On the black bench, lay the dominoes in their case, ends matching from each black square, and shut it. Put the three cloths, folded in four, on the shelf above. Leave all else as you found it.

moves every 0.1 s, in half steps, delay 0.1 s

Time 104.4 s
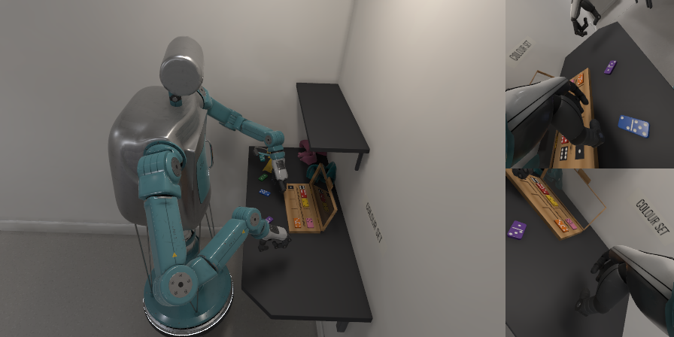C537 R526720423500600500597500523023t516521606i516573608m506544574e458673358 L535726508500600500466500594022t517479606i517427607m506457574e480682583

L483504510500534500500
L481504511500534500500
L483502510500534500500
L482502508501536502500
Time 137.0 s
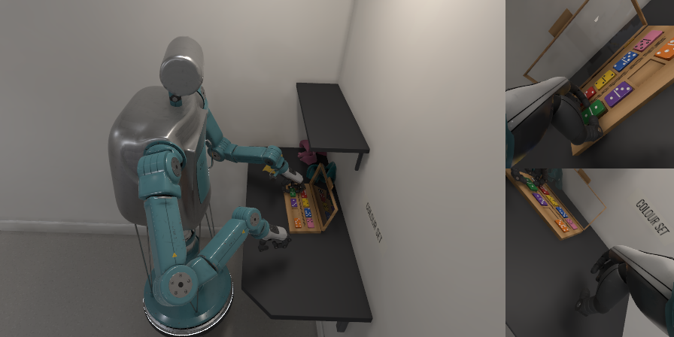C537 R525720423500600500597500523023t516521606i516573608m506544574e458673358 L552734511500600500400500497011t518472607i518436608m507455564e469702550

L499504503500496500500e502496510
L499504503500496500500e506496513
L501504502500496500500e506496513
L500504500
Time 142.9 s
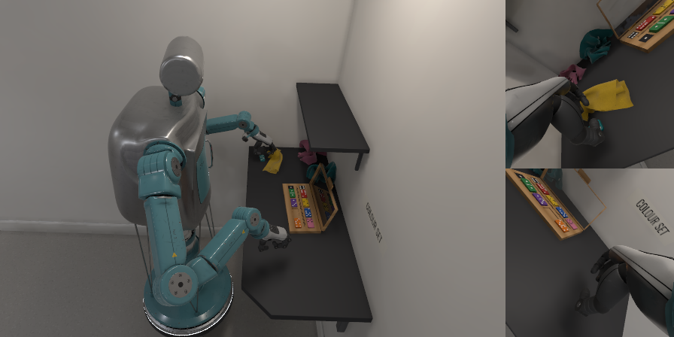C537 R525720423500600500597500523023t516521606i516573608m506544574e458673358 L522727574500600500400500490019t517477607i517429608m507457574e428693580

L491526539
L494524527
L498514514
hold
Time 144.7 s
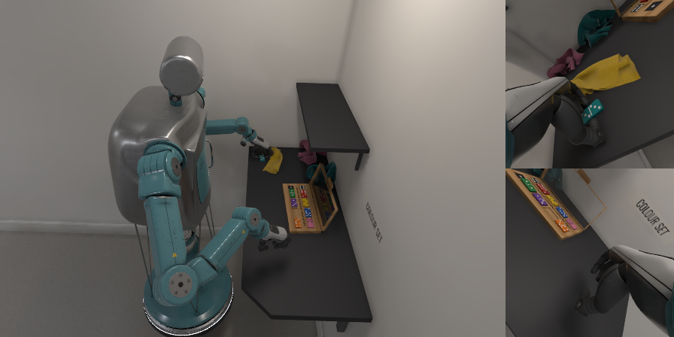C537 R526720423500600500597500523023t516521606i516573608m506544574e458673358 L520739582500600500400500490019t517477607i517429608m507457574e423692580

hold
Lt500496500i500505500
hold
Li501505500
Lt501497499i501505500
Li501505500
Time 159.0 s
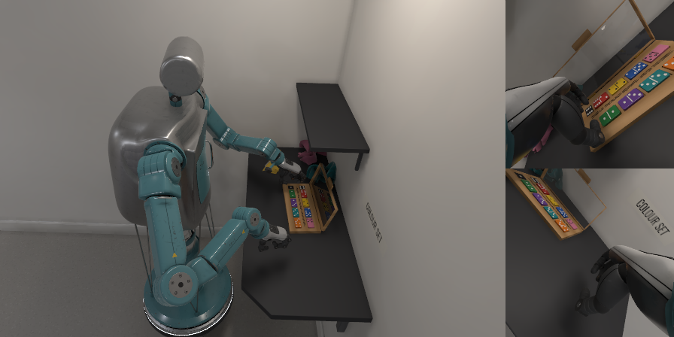C537 R525720423499600500597501523023t516521606i516573608m506544574e458674358 L552722513511599500401511497023t517480607i517427608m507456574e474696564

L537460466501500478500
L537460466501500478500
L536460464501500478500
L536460464501500478500
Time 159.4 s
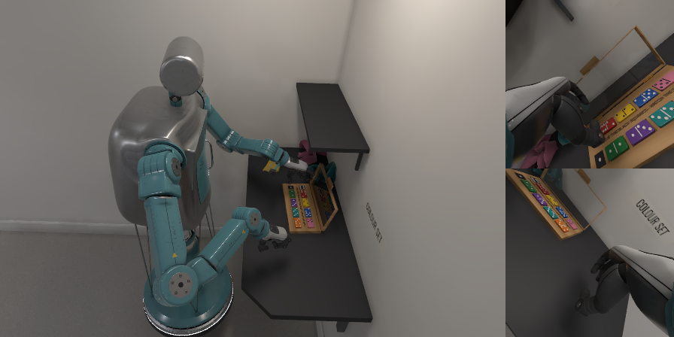C537 R526720423500600500597500523023t516521606i516573608m506544574e458673358 L561713506527596501404527497023t517480607i517427608m507456574e479696558

L537460466501500478500
L539466469500500480500
L545472473499500483500
L551482477501502488500
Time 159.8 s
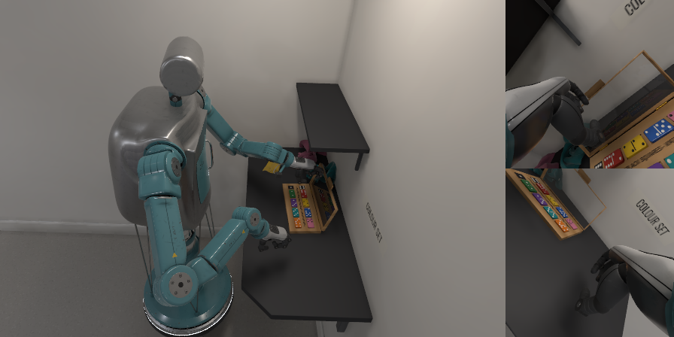C537 R526720423500600500597500523023t516521606i516573608m506544574e458673358 L570705498542591502409542497023t517480607i517427608m507456574e484695551

L559492485501500493500e535478480
L561500490
L552504494
L538504496
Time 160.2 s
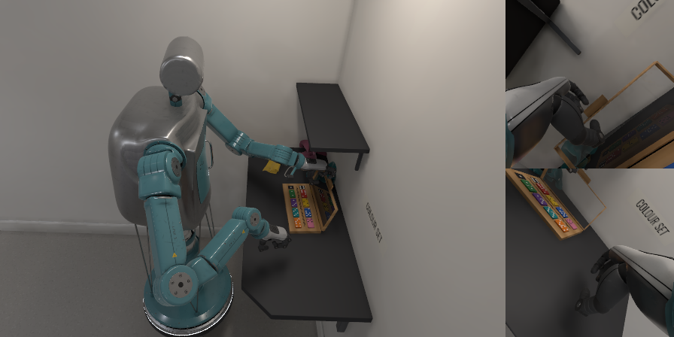C537 R526720423500600500597500523023t516521606i516573608m506544574e458673358 L582702495547588502412547497023t517480607i517427608m507456574e491691546

L519502498
hold
hold
hold
L498504501
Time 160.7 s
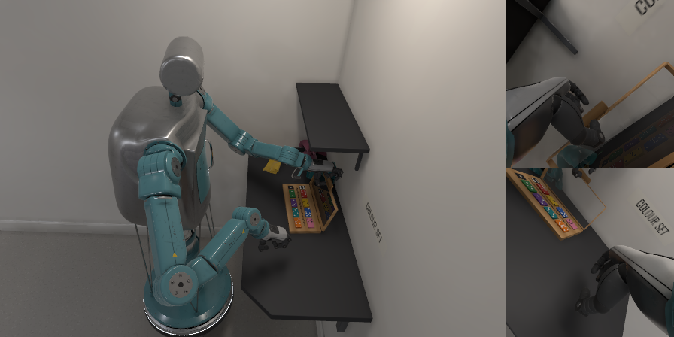C537 R525720423500600500597500523023t516521606i516573608m506544574e458673358 L587703494547588502412547497023t517480607i517427608m507456574e493689544

L498508501
L496510502498502501500
L496510500
L496508500
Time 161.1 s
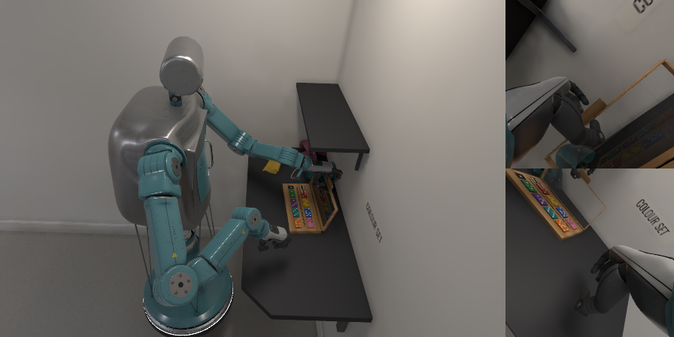C537 R526720423500600500597500523023t516521606i516573608m506544574e458673358 L586704494547588501412547497023t517480607i517427608m507456574e492690545

L497510499
L497510499
L496510500
L496510500
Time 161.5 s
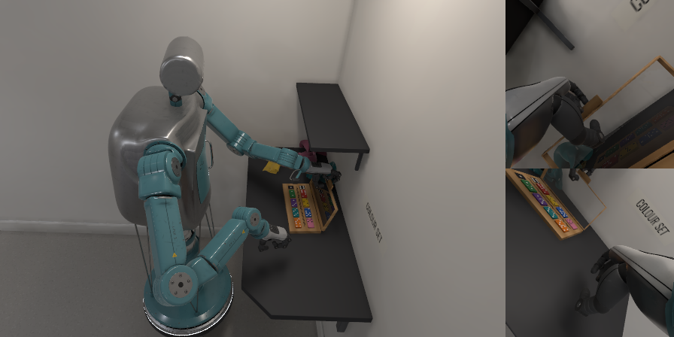C537 R526720423500600500597500523023t516521606i516573608m506544574e458673358 L586706494547588501412547498023t517480607i517427608m507456574e491690545

L496512502
L503500501m499500501
hold
hold
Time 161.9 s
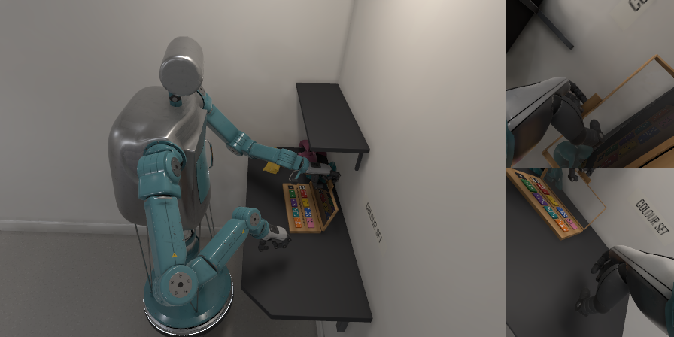C537 R525720423500600500597500523023t516521606i516573608m506544574e458673358 L586706494547588501412547498023t517480607i517427608m506456574e491691545

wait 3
L500502500
L496504500
L494504501t500499500
L491504500t500497499i500503499m501500499
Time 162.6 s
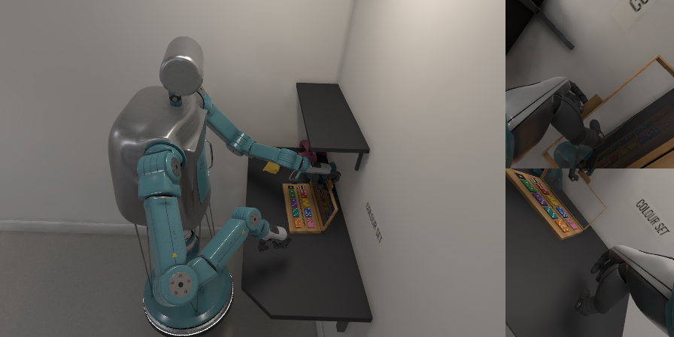C537 R525720423500600500597500523023t516521606i516573608m506544574e458673358 L585707494547588501412547498023t517480607i517427608m506456574e491691545

L489502500t500496499i500504499m501500497
L487500499501498502500i500503499
L487500499i500503499m500500497
L488502499t500498500i500503499m500500497
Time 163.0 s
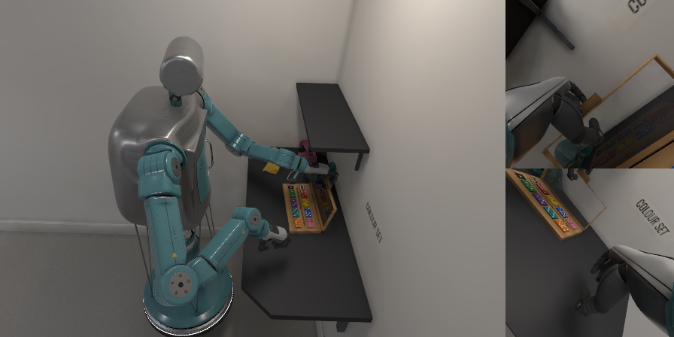C537 R525720423500600500597500523023t516521606i516573608m506544574e458673358 L583706494547588501412547497019t517476606i517429607m507456572e490692545

L489500500m500500497
L489500500m500500497
L489500500t500499500i500502500m500500497
L488500499t500498500i500503500m500500497
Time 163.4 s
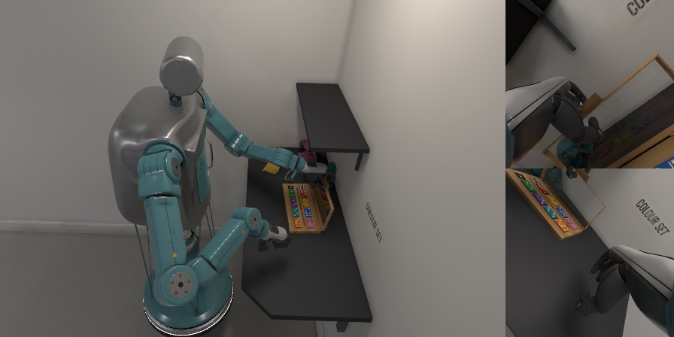C537 R525720423500600500597500523023t516521606i516573608m506544574e458673358 L581706494547588502412547497016t517474606i517431607m507456568e489693546

L488498499m500500497
L489498500t500498500i500503500
L489498500t501498500
L489498500i501502500
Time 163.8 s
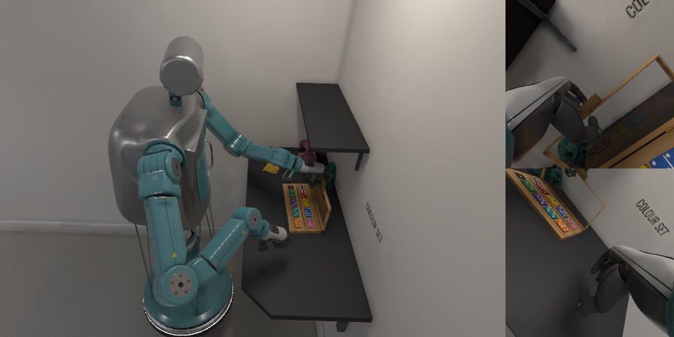C537 R525720423499600500597500523023t516521606i516573608m506544574e458673358 L578705494546589502412546497013t517472606i517433607m507455565e487693546

L488496499i500502500
L488496499t500498500i500502500
L488498499t500498499i500502499
L489498500t500497499i500502499
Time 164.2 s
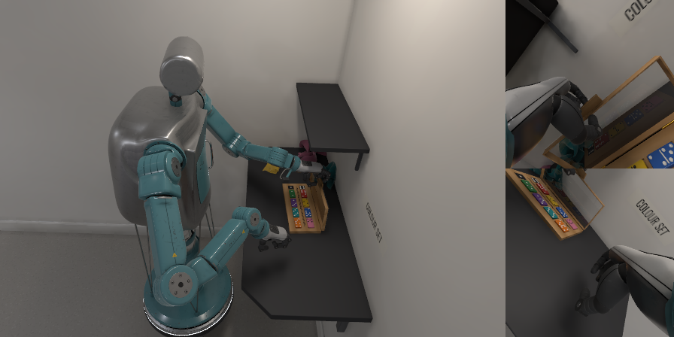C537 R526720423500600500597500523023t516521606i516573608m506544574e458673358 L576705494546589502412546497010t518471606i518436607m507456565e486694547

L489498500i500502500
L489500500t500501501i500500501m500501509
L488500499t500499500i500502500m500501507
L488498499t500501501i500499501m500500508
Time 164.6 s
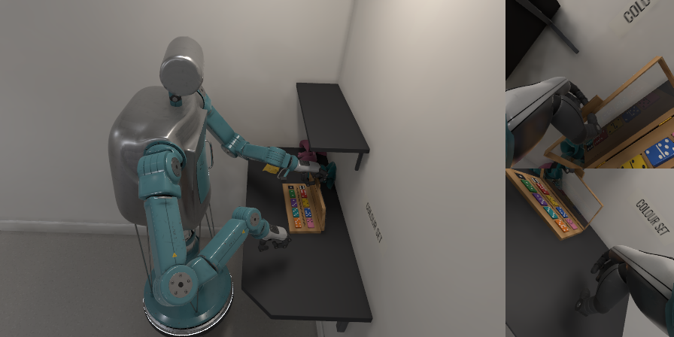C537 R526720423500600500597500523023t516521606i516573608m506544574e458673358 L573705494546589502412546497006t517468605i518437607m507456566e485695547

L488498499i500500501m500500503
L488500499m499500503
L489502500
L487502501m500500501
